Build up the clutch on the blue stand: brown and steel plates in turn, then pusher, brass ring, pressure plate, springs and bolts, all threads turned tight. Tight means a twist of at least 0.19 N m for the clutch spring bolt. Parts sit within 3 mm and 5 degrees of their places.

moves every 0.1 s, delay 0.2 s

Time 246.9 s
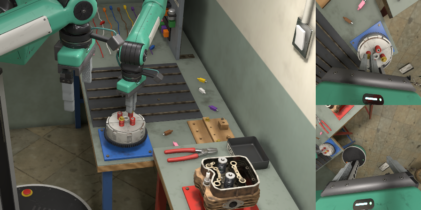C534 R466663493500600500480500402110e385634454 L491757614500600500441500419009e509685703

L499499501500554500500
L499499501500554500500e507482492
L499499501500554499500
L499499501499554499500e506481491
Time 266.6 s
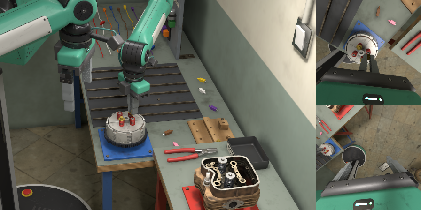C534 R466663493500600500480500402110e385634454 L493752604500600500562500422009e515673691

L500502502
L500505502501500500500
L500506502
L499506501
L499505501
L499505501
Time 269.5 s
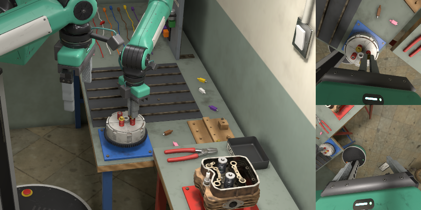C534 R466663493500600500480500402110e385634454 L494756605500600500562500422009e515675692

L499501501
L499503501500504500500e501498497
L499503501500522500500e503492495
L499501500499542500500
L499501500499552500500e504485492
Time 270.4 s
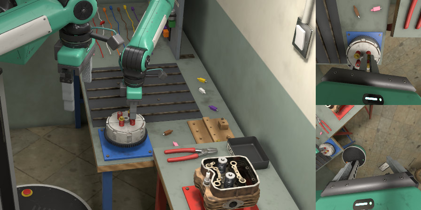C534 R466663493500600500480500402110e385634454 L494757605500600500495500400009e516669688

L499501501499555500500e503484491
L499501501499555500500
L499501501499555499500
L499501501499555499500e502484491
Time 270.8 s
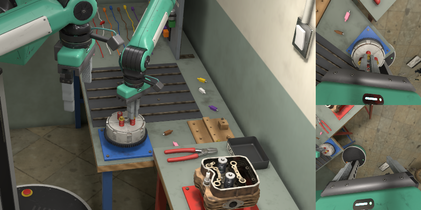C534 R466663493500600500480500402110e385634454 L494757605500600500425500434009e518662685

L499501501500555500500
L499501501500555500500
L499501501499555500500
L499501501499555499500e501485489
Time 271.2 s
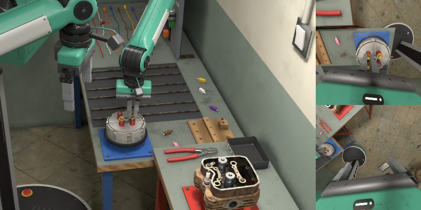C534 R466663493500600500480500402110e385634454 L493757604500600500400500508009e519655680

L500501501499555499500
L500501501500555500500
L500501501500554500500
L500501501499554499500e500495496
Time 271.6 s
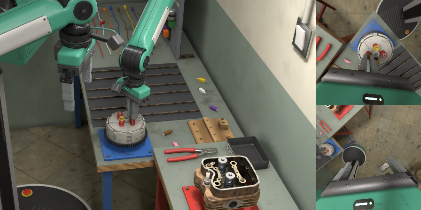C534 R466663493500600500480500402110e385634454 L493757605500600500438500578009e519649676

L500501501499555499500e500502500
L500501501499555499500
L500501501499555500500
L500501500500554499500e500504499
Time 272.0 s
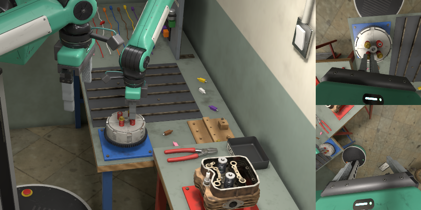C534 R466663493500600500480500402110e385634454 L493757605500600500513500599009e519646674

L500501500500555499500
L500501500499554500500
L499501500499551500500
L499500500499533500500
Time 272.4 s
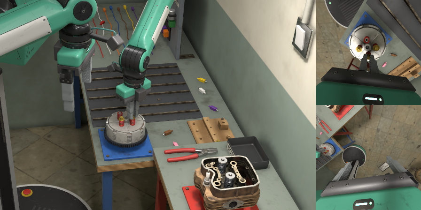C534 R466663493500600500480500402110e385634454 L493757605500600500581500559009e519645674

hold
L499500500499502500500
hold
L499500500499500500514
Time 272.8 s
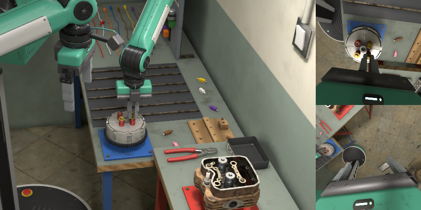C534 R466663493500600500480500402110e385634454 L493757605500600500599500515009e519643672

L499499500
L500497501500496500500
L500497501500477500500
L499498501500458500500
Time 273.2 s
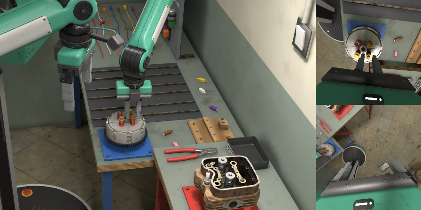C534 R466663493500600500480500402110e385634454 L493757604500600500599500514023e519643672

L499499502500448500500e501512509
L499499501500446500500
L499500501500446500500
L499500501500446500500e500513508
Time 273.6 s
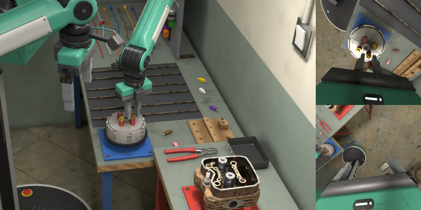C534 R466663493500600500480500402110e385634454 L494756604500600500578500562023e519646675

L499499501500446500500
L499499501500446500500
L499500501500445500500
L500500501500446500500e499515509
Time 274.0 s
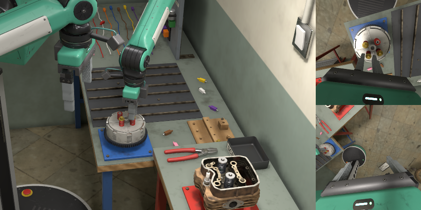C534 R466663493500600500480500402110e385634454 L494756604500600500510500599023e519651678

L500500502500445500500
L499499501499445500500e498514508
L499499501499446500500
L499499501500446500500
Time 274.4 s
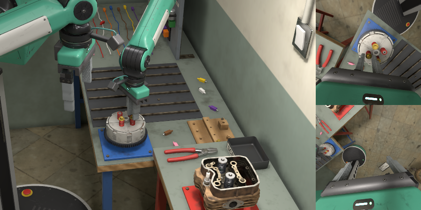C534 R466663493500600500480500402110e385634454 L494756605500600500435500576023e519658683

L499500501500445501500e497516507
L499499501500446500500
L500499501500446500500
L499500501500446500500
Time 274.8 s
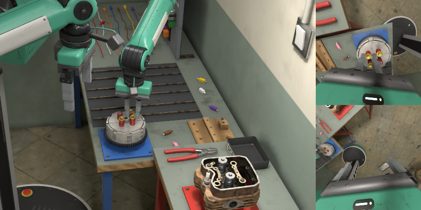C534 R466663493500600500480500402110e385634454 L493756604500600500400500506023e518664686

L499500501500445500500e496516506
L499499501500445500500
L499499501500445501500
L500499501500446501500e495516506
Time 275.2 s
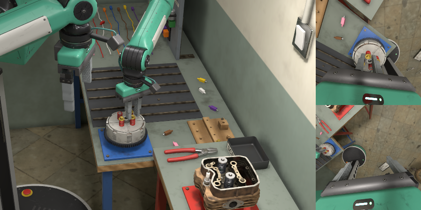C534 R466663493500600500480500402110e385634454 L493756604500600500426500432023e516672690

L500500501500446500500
L499500501500446500500
L499499501500446500500
L499499501501450500494e494515503
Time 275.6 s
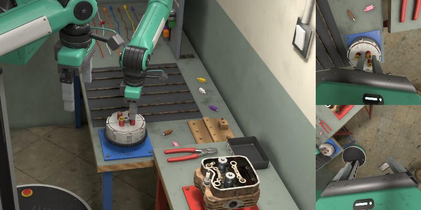C534 R466663493500600500480500402110e385634454 L494756604500600500499500400023e513679692

L499500502500468500500
L500501501500489500500
hold
hold
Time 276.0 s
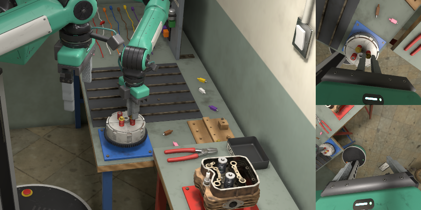C534 R466663493500600500480500402110e385634454 L493756605500600500561500421017e511685694

hold
L499499501500500500483
hold
hold
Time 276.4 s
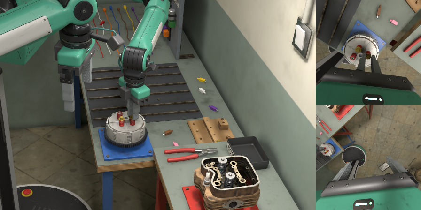C534 R466663493500600500480500402110e385634454 L494756604500600500562500422017e511686694

hold
L500499500499512500500
L499499500499533500500
L499499500499549499500e507484495
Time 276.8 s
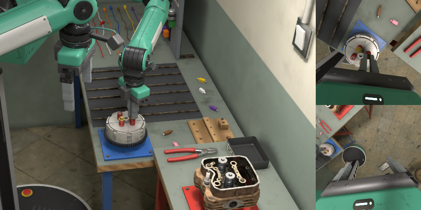C534 R466663493500600500480500402110e385634454 L493756605500600500561500420009e511686694

L499499500499554499500
L499499501499555499500e507481493
L499499501499554499500
L499499501499554500500
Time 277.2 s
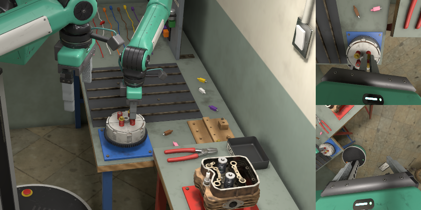C534 R466663493500600500480500402110e385634454 L493756605500600500495500400009e513680693

L499499501500555500500e506481491
L499499501500555499500
L499499501499554499500
L499499501499554500500e504483492
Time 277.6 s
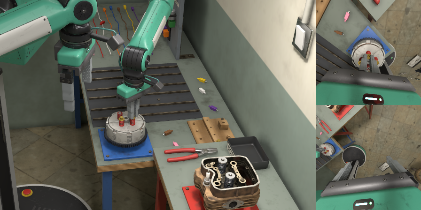C534 R466663493500600500480500402110e385634454 L493756605500600500424500435009e516672690

L499499501500554500500
L499499501500554499500
L500499501499555499500e503483492
L500499501499555500500
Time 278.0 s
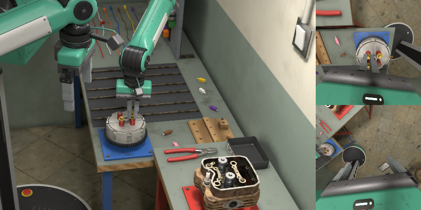C534 R466663493500600500480500402110e385634454 L493756604500600500400500509009e518665686

L500499501500554500500
L500499501500554499500e502484490
L500499501500554499500
L500499501500554499500
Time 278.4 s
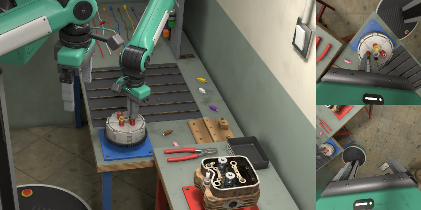C534 R466663493500600500480500402110e385634454 L493756605499600500438500578009e519658683

L500499501499554499500e501484491
L500499501499554499500
L500499501500554499500
L500499500500554499500
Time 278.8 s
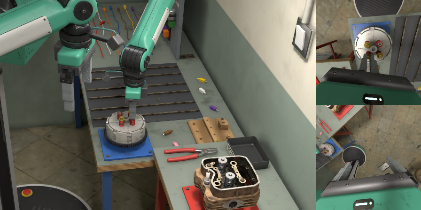C534 R466663493500600500480500402110e385634454 L493756605500600500513500599009e519652679

L500499500500555499500e500486489
L500499500499554499500
L500499500499554499500
L499499500499542499500
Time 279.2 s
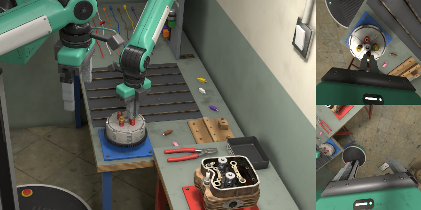C534 R466663493500600500480500402110e385634454 L493756605500600500581500559009e519646674

L499499500500521500500
L499499500500506500500
hold
hold
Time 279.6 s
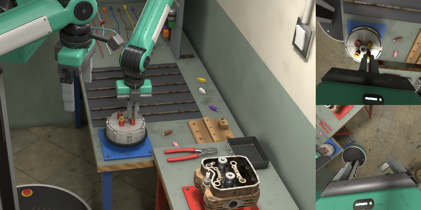C534 R466663493500600500480500402110e385634454 L493756605500600500599500515009e519642672

L499499500499499500514
hold
L499499501
hold
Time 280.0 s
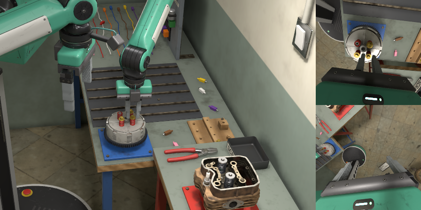C534 R466663493500600500480500402110e385634454 L494756604499600500599501514023e519642672

L499499501500488500500e500500500
L499499501500467500500
L499499501500451500500
L500499502500446500500
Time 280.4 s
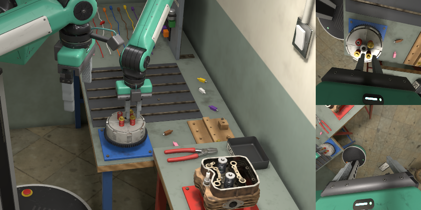C534 R466663493500600500480500402110e385634454 L493756604500600500596500528023e519642672

L500500502500446500500e501512509
L499500501500446500500
L499499500500445501500
L499500501500446501500e500514510
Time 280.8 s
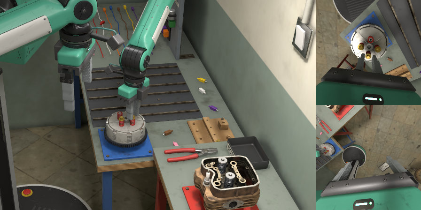C534 R466663493500600500480500402110e385634454 L494756605500600500548500588023e519647676

L500499502500446500500
L499499501500445500500
L499499501500446500500
L499500502500446501500e498515507
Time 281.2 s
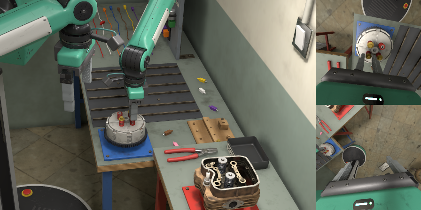C534 R466663493500600500480500402110e385635454 L494756604500600500470500595023e519653680

L499499501500446500500
L499499501500446500500
L499500501500446500500e498515509
L500500501500445500500
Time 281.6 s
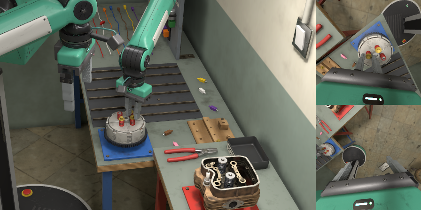C534 R466663493500600500480500402110e385634454 L493756604500600500411500545023e518660684

L500499501500445500500
L499499501500446501500e496517507
L499499501500446501500
L499499501500446500500
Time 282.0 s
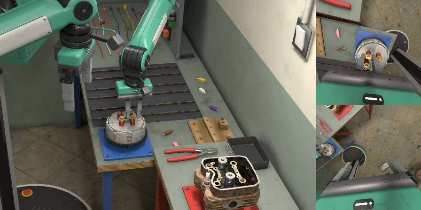C534 R466663493500600500480500402110e385634454 L494756605500600500406500466023e517667687

L499500501500446500500e495517505
L499500501500446500500
L500500501500446500500
L499499501500445500500e494517505
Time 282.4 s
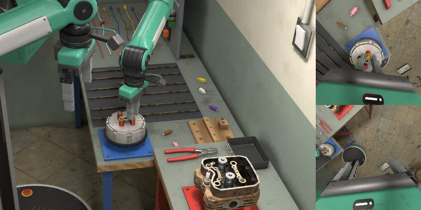C534 R466663493500600500480500402110e385634454 L493756604500600500459500409023e515674691

L499499501500446500500
L499499501500446500500
L499500502500458501494e495512503
L500501501500480501500
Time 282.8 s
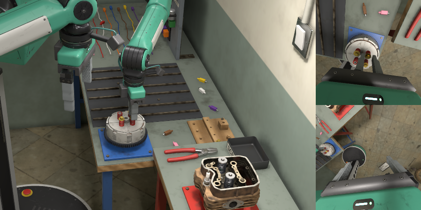C534 R466663493500600500480500402110e385634454 L493756604500600500538500407023e512682693

L500500501500495500500
L499500501
hold
hold
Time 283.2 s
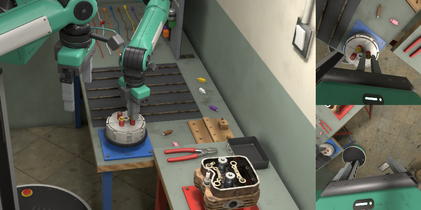C534 R466663493500600500480500402110e385634454 L493757604500600500562500422017e511685694

L499499501500500500483
hold
hold
hold
L500499501500512500500
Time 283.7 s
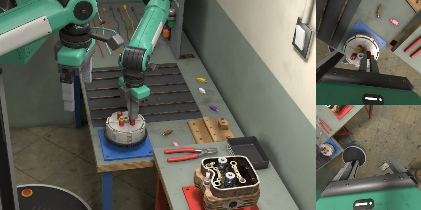C534 R466663493500600500480500402110e385634454 L493757605500600500562500422009e511685694

L500499501500533499500
L500499500500549499500
L500499500499554499500
L500499501499554499500e507480493
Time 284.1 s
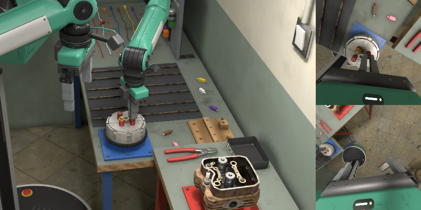C534 R466663493500600500480500402110e385634454 L493757605500600500544500410009e512683694

L499499501499555499500
L499499501500555499500
L499499501500554499500
L499499501499555500500e505481491
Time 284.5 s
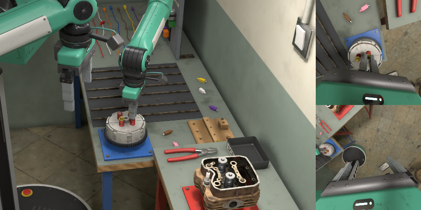C534 R466663493500600500480500402110e385634454 L493757605500600500466500406009e515676691

L499499501499555500500
L499499501499554499500
L499499501500554499500
L500499501500555500500e504482491
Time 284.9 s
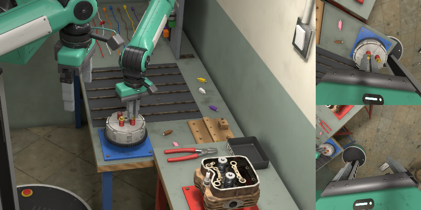C534 R466663493500600500480500402110e385634454 L493757605500600500408500460009e517668688

L500499501500554500500
L500499501500554499500
L500499501499554499500e502483490
L500499501499554499500
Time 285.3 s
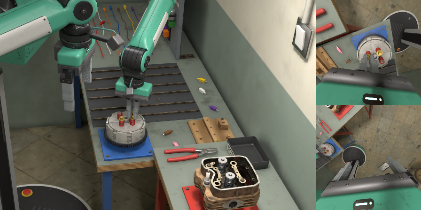C534 R466663493500600500480500402110e385634454 L493757605500600500408500539009e518661684

L500499501500554499500
L500499501500555499500
L500499501500555500500e501484489
L500499501500554499500
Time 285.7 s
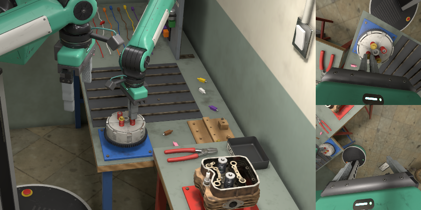C534 R466663493500600500480500402110e385634454 L493757605500600500463500593009e519655680

L499499501499554499500
L499499501499554499500
L499499501500554500500e499487487
L499499500500554500500e500491493
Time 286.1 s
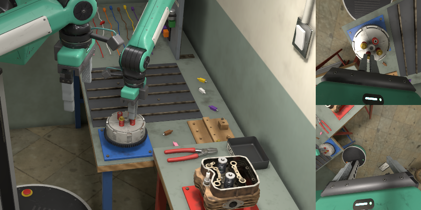C534 R466663493500600500480500402110e385634454 L493757605500600500542500591009e519649676

L499499500499554499500e500501500
L499499500499543499500
L499499500499521500500
L499499500500505500500
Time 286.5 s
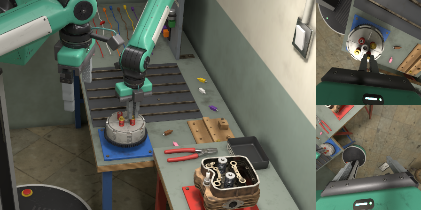C534 R466663493500600500480500402110e385634454 L493757605500600500594500533009e519645674

hold
hold
L499499500499500500514
hold
